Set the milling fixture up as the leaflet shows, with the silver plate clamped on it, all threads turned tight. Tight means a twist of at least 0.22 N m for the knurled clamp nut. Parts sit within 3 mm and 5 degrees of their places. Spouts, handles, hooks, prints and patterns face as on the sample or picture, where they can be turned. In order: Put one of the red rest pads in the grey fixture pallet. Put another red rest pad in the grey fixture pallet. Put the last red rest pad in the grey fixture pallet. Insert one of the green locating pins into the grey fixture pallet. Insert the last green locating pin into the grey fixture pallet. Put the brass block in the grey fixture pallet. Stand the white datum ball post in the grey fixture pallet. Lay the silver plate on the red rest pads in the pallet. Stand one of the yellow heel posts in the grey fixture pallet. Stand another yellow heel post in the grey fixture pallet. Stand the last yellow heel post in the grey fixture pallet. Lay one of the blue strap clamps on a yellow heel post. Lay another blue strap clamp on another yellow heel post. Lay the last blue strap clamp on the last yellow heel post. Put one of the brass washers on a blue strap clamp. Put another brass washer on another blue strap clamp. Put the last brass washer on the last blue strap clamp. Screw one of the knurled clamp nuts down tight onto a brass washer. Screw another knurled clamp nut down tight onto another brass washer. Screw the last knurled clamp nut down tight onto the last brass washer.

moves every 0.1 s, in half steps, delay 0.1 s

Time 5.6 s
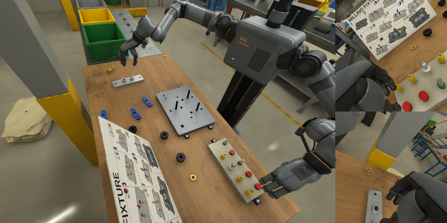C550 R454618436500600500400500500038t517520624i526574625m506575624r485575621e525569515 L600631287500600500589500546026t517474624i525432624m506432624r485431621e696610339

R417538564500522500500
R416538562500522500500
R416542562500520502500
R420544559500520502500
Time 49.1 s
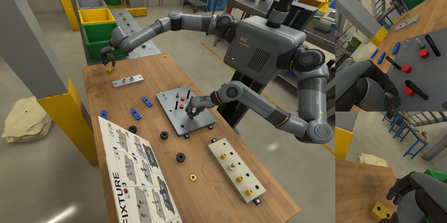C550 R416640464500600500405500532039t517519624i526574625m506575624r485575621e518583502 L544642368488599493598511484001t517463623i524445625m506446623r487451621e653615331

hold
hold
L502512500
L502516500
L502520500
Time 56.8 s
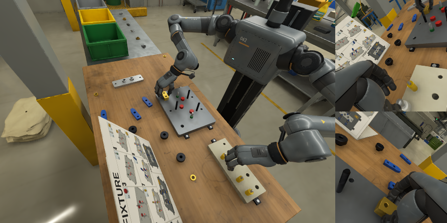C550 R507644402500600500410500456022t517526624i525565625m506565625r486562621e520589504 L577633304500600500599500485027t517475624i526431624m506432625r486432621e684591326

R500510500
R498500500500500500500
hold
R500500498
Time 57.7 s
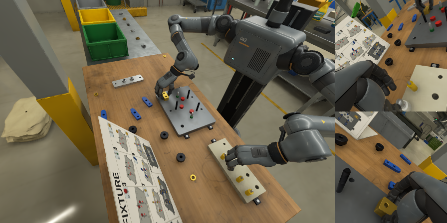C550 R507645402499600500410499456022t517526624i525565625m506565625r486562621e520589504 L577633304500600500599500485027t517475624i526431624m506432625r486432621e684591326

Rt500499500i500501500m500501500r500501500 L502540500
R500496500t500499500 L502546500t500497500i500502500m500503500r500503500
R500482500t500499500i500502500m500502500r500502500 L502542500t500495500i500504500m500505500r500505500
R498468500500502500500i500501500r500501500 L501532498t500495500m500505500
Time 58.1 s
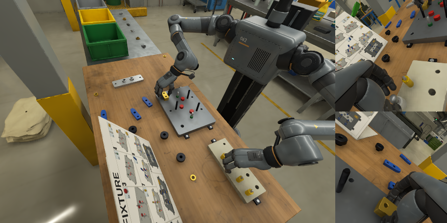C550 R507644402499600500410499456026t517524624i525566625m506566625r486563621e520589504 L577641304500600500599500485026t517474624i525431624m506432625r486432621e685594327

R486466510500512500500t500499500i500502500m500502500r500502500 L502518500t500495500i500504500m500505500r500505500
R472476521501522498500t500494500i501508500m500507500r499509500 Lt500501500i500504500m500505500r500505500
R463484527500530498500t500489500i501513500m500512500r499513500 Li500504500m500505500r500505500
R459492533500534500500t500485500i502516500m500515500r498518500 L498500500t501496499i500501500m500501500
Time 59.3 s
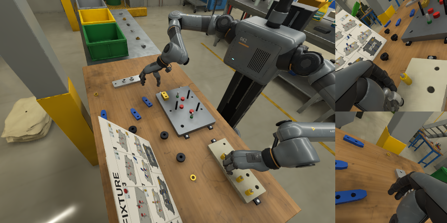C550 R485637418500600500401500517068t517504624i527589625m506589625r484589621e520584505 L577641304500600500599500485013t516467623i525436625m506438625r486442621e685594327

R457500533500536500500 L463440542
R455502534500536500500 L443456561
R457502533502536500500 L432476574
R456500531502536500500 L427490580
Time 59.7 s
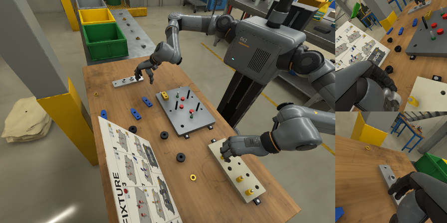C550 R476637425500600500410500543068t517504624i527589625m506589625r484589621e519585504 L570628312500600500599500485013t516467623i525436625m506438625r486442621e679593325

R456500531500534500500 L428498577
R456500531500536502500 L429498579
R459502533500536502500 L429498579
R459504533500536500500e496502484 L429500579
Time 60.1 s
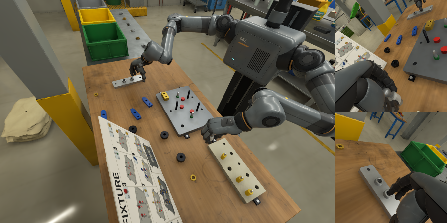C550 R466637432500600500425500566068t517504624i527589625m506589625r484589621e518587501 L554627329500600500599500485013t516467623i525436625m506438625r486442621e664598323

R458508531500534500500e496502483 L428504577
R462512530500532500500e495508481 L430510575
R472520521500524500500e496510483 L438530567
R481522513500516502500 L452548555t504483494
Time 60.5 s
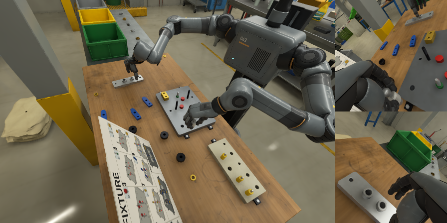C550 R458639439501600500444500583068t517504624i527589625m506589625r484589621e517588497 L538628346501600500599499485013t516467623i525436625m506438625r486442621e647601325

R492514508 L471552534
L489544513
R502498500 L499526502
hold
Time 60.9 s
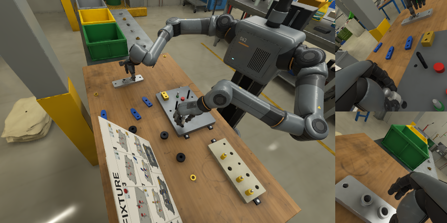C550 R455642441500600500450500587068t517504624i527589625m506589625r484589621e517589495 L530638354501600500599499485013t517467623i525436625m506438624r486442621e640607328

hold
hold
L502500500
L504506499500500502500
L504508499
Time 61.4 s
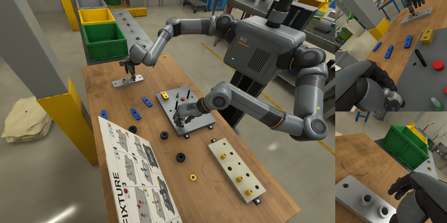C550 R455642441500600500450500587068t517504624i527589625m506589625r484589621e517589495 L531639354500600500599500485013t517467623i525436625m506438624r486442621e640607328

L501510498
L500510498
L500510500
L502510501
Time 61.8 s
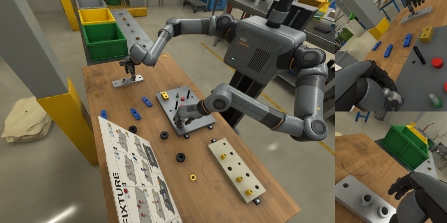C550 R455642441500600500450500587068t517504624i527589625m506589625r484589621e517589495 L531642353499600500599501485013t517467623i525436625m506438624r486442621e641608329

L502512500
L500510500
L500508500
hold
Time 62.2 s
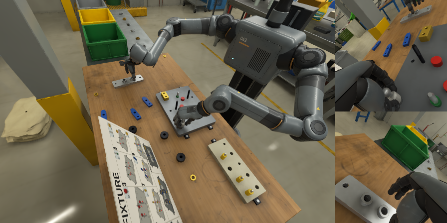C550 R455642441500600500450500587068t517504624i527589625m506589625r484589621e517589495 L531643353499600500599501485013t517467623i525436624m506438624r486442621e642609329

hold
L500508500t504476491i499516494m500509497
L500512500t505474489i499517493m500509496
L500516500t505473489i499518493m500510496r500501500
L500518500
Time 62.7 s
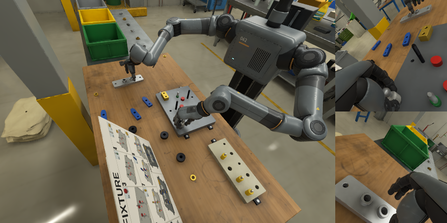C550 R455642441500600500450500587068t517504624i527589625m506589625r484589621e517589495 L531643353499600500599501485012t516467623i525437624m506439624r486442621e642609329

L500518500
L500520500
L500522500
L500526500
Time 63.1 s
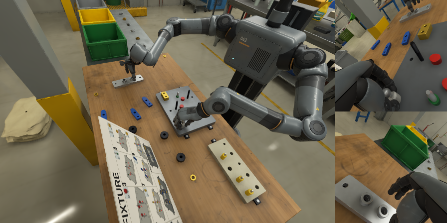C550 R455641441500600500450500587068t517504624i527589625m506589625r484589621e517589495 L531645353498600500599502485012t516467623i525437624m506440624r487443621e642610329

L500530500
L500536500t504471488i499515495m500508497
L500540500
L498538500
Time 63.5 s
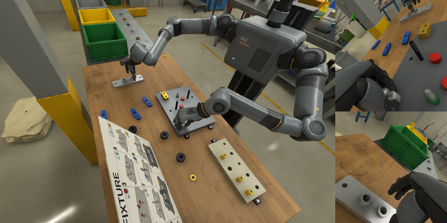C550 R455641441499600500450500587068t517504624i527589625m506589625r484589621e517589495 L531646353498600499599502485012t516467623i525437624m506440624r487443621e642611330

L498540500
L495504497500500500500
L496504499501500498500
L496506499
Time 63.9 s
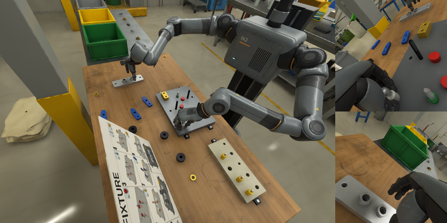C550 R456641441499600500450500587068t517504624i527589625m506589625r484589621e517589495 L531646353497600499599502485012t516467623i525437624m506439624r487443621e642611330

hold
hold
hold
L498504500501500498500
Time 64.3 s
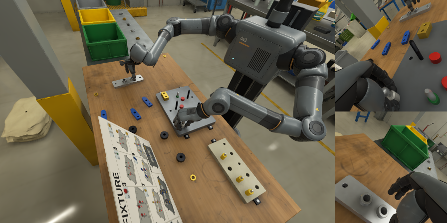C550 R455641441500600500450500587068t517504624i527589625m506589625r484589621e517589495 L531646353498600500599502485012t516467623i525437624m506440624r487443621e642611330

L499502502
L499500502
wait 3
L498498500
hold
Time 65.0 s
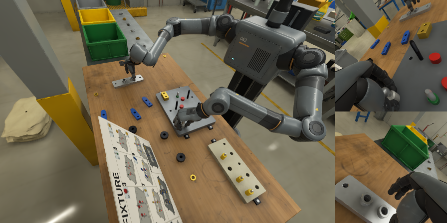C550 R455642441500600500450500587068t517504624i527589625m506589625r484589621e517589495 L531646353499600500599501485012t516467623i525437624m506440624r487443621e642610330

hold
L499496502
L499494502
hold
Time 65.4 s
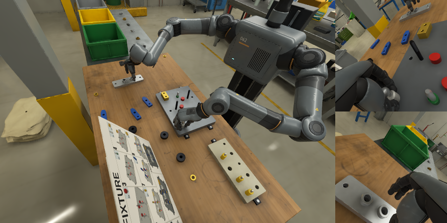C550 R455642441500600500450500587068t517504624i527589625m506589625r484589621e517589495 L531646353499600500599501485012t516467623i525437624m506439624r487443621e642610330

hold
Lt503478492i499512496m500507497
Lt501492498i500504499m500502499
Lt500501500i500499500m500499500r500499500
Lt500501500i500499500m500499500r500498500
Lt500501500i500498500m500498500r500497500
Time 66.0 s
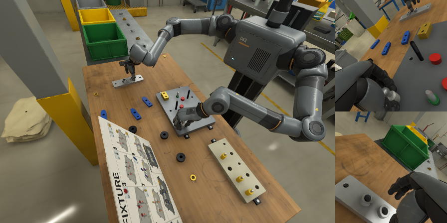C550 R455642441500600500450500587068t517504624i527589625m506589625r484589621e517589495 L531645354499600500599501485016t516469623i525436625m506438625r486442621e642610330

Lt500501500i500498500m500498500r500497500
Lt501504500i500496500m500495500r499494500
Lt501505500i500497500r499492500
Lt501504500i500499500
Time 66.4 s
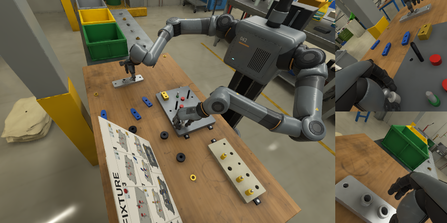C550 R455642441500600500450500587068t517504624i527589625m506589625r484589621e517589495 L531645354499600500599501485022t516472624i525433625m506434625r486437621e642610330

Lt501501500
hold
hold
L502496500
L502488500
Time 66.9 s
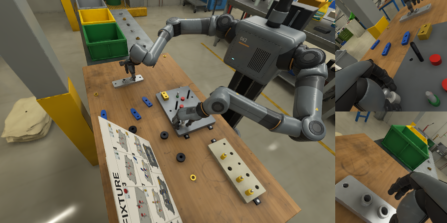C550 R455642441500600500450500587068t517504624i527589625m506589625r484589621e517589495 L531645354499600500599501485025t517474624i525432625m506432625r486432621e642610329

L500484500
L500488500
hold
hold
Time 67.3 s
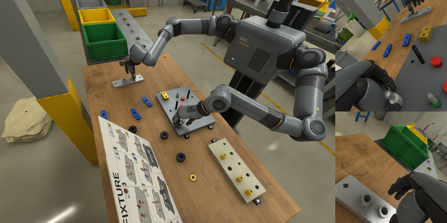C550 R455642441500600500450500587068t517504624i527589625m506589625r484589621e517589495 L531642354499600500599501485025t517474624i525432625m506432625r486432621e641609329

Lt500497500i500502500m500504500r500503500
Lt500495500i500505500m500506500r500505500
Lr500505500
Lt500496500i500505500m500506500r500505500
Lt500496500i500505500m500506500r500505500
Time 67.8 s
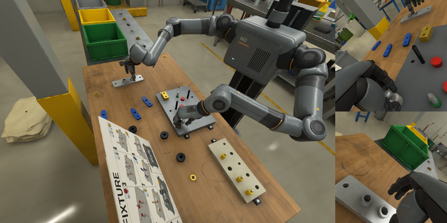C550 R455642441500600500450500587068t517504624i527589625m506589625r484589621e517589495 L531642354499600500599501485016t517470624i525437625m506438625r486437621e641609329

Lt500496500i500505500m500506499r500505500
Lt500498500i500501500m500500499r500505500
Lt500494498i500503499m500503498r500505500
hold
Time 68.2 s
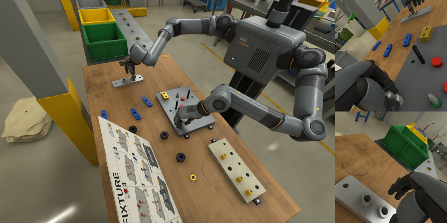C550 R455642441500600500450500587068t517504624i527589625m506589625r484589621e517589495 L531642354499600500599501485011t517468624i525440625m506441625r487443621e641609329

Lt500493498i500505499m500505499r500504500
hold
L500502500t501495499
Li500503499
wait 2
L502506500
L502510500
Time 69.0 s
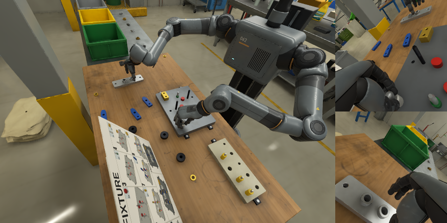C550 R455642441500600500450500587068t517504624i527589625m506589625r484589621e517589495 L531642354499600500599501485008t517466623i524442624m506441625r487447621e641609329

L500514500
L500518500
L502524500
L502528500
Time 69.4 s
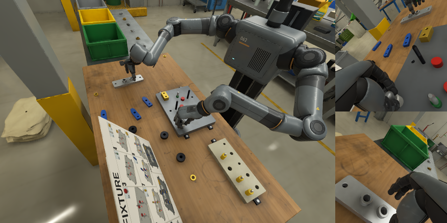C550 R455641441500600500450500587068t517504624i527589625m506589625r484589621e517589495 L531642354498600500599502485007t517466623i524442624m506442625r487447621e641609329

L502532500
L502538500
L502542500
L502546500
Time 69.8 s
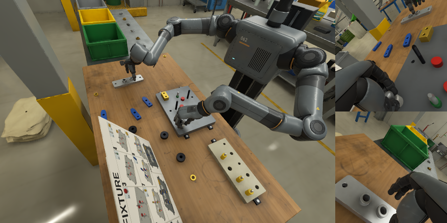C550 R456641441499600500450500587068t517504624i527589625m506589625r484589621e517589495 L531643354497600500599503485008t517466623i524442624m506442625r487447621e642610329

L501550498
L495504495500500500500
hold
L493508498
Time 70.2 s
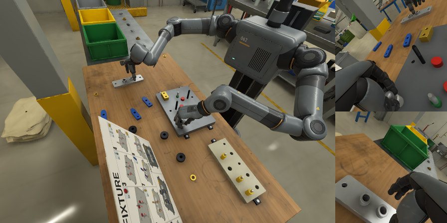C550 R455642441500600500450500587068t517504624i527589625m506589625r484589621e517589495 L530642353497600499599503485007t517466623i524442624m506443625r487447621e642610329

Lt500493498
hold
hold
R498506499
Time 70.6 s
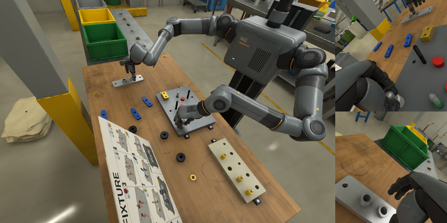C550 R455641441500600500450500587068t517504624i527589625m506589625r484589621e517589495 L530642353497600499599503485007t517467623i524443624m506444624r487447621e642610329

R497522503 L498508499t500497500i500501500m500501500
R498538507t500501500m500497500r500497500 L498506499t501500500i500499500m500499500
R497546505t500503500i500498500m500495500r500495500 Lt500501500r500499500
R498544500m500495500r500495500 L498504499t500502500i500498500m500498500r500498500
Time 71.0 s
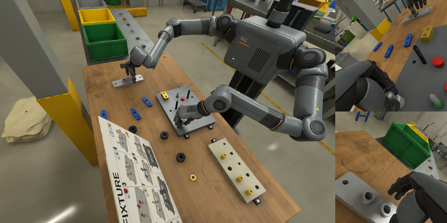C550 R455647442500600500450500587067t517504624i527589625m506588625r484588621e517591495 L530642353497600499599503485008t517468623i524442624m506444624r487447621e642610329

R500528500t500503500m500495500r500495500 L500492500t500502500i500497500m500497500r500497500
Rt500503500i500498500m500495500r500495500 L500474500t500503500i500496500m500496500r500496500
Rt500503500m500495500r500495500 L500456500t500509500i501490500m500488500r499486500
Rt500503500i500498500m500495500r500495500 L503450497t500502500i500497500m500495500r499492500
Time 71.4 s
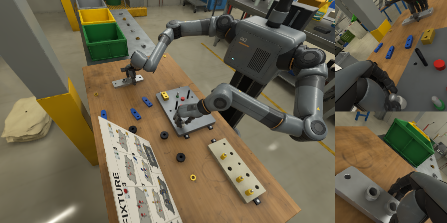C550 R455651442500600500450499587060t517508624i527586625m506582625r484582621e518593495 L530639353497600500599503485015t517471624i525439624m506440624r487444621e641609329

R501502498t500503500i500497500m500500499r500501500 L521458476t500502500i500497500m500496500r499492500
R501502496t500499500m500501500r500501500 L540470451t500498500
Rr500502500 L553482431
Ri500497499 L561492419
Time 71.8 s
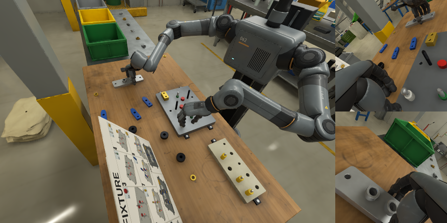C550 R455651442500600500450500587058t517509624i527584625m506582624r484581621e518593495 L536630346497600499599503485023t517473623i525435624m506434624r486434621e645605326

Ri500497499 L564498416
Ri500496500 L564500416500500498500
R500502502t500505500m500498500r500499500 L563502419
R500500500t501518498i499491499m500495499r500498500 L562502417
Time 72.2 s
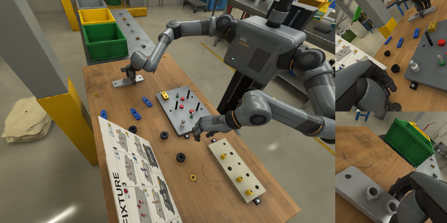C550 R455651442500600500450500587058t517508624i527582625m506583625r484582621e518593495 L550630328497600499599503485022t517473623i525435624m506434624r486434621e661601324

R500492500t502530495i499485498m500491498r500496500 L564502416
R502478500t502531494i499483497r500496500 L564500416
R511450493500494500500t502532493i498480496m500488498r500495499 L564500416e546472503
R525428484500486500500i498479496 L566500416
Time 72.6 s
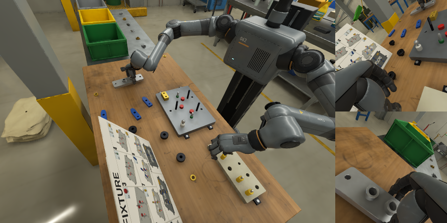C550 R455649441500600500450500586052t517512624i527581625m506581624r484581621e518593495 L564630310497600499599503485022t517473623i525435624m506434624r486434621e674596324

R545420473499476502500e502466524 L568500417
R561428463500468502500t503532493i498480497r500496500e501464522 L566502418
R566444459500464500500 L563506421
R566454459500462500500 L558510426500500498500
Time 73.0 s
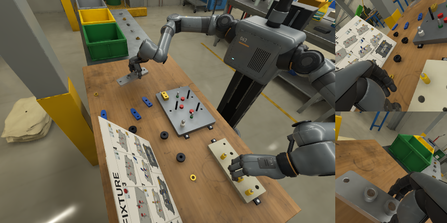C550 R466634435499600500434499575052t516511624i527580625m506580624r484580621e518586499 L578630292497600500599503485022t517473623i525435624m506434624r486434621e681592325

R568462459500462500500 L544512442
R568468457500462500500 L528516464
R566474459500462500500 L515510484
R568476457498462499500
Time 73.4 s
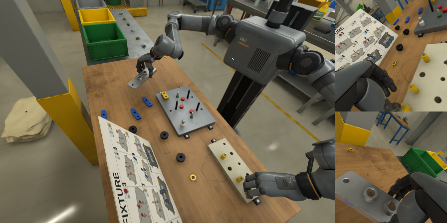C550 R480627426499600501415499553052t516511624i527580625m506580624r484580621e518583502 L587633281498600500599502485022t517473623i525435624m506434624r486434621e683592326

R568478459498464499500
R566480459500464500500e497492495
R566482457500462500500
R568484457500462500500
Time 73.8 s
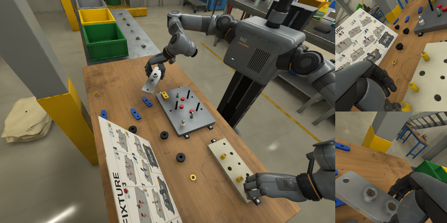C550 R495623417499600501404499527052t516511624i527580625m506580624r484580621e518582501 L587633281498600499599502485022t517473623i525435624m506434624r486434621e683592326

R568486457498464499500
R568490459498464499500
R568492459498462500500
R568496459500462500500
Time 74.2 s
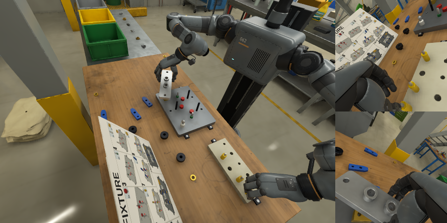C550 R509621407500600500400500499052t516511624i527580625m506580624r484580621e517584497 L587633281498600499599502485022t517473623i525435624m506434624r486434621e683592326

R566502457500462500500e495508470
R568512457498462499500e497510470
R566526459498464499500e498518474
R559538465498468500500e500524473
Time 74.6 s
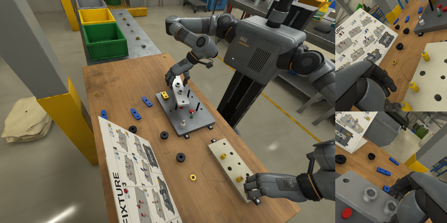C550 R524623398500600500404500471052t516511624i527580625m506580624r484580621e515586490 L587633281498600499599502485022t517473623i525435624m506434624r486434621e683591326

R539542476500478500500 L500500500
R522538488500488498500
R509522496t504533493m500490498
hold
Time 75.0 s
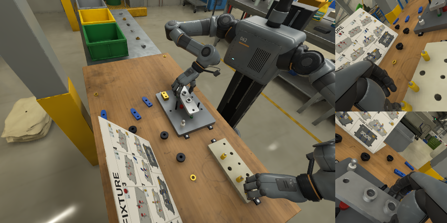C550 R532632393500600501410500457052t516511624i527580625m506580624r484580621e515591486 L587633281498600499599502485022t517473623i525435624m506434624r486434621e683592326

hold
hold
hold
R499498502498500499500
R496502501491498498500
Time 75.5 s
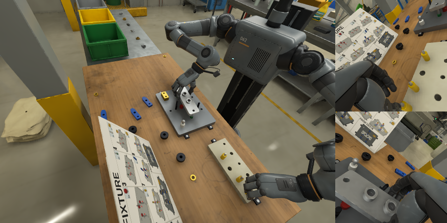C550 R532632393500600500410500457052t517511624i527580625m506580624r484579621e516592486 L587633281498600499599502485022t517473623i525435624m506434624r486434621e683592326

R496506501486498495500
R497508503486498493500
R498506500488498495500
R500506500493498498500
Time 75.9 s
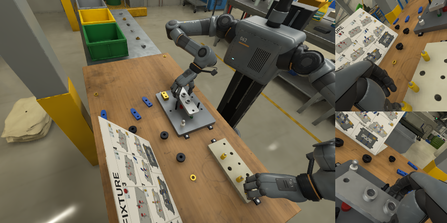C550 R531634393504600492410500456052t517511624i527580625m506580624r484579621e517592492 L587633281498600499599502485022t517473623i525435624m506434624r486434621e683592326

R500508500
R500508502
R502508501
R500508500
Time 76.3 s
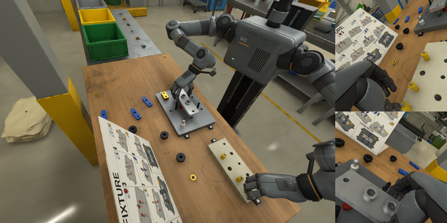C550 R531637393504599490411499455052t517511624i527580625m506580624r484579621e517593494 L587633281498600499599502485022t517473623i525435624m506434624r486434621e683592326

R500510500
R500508502
R500508502
R500508500
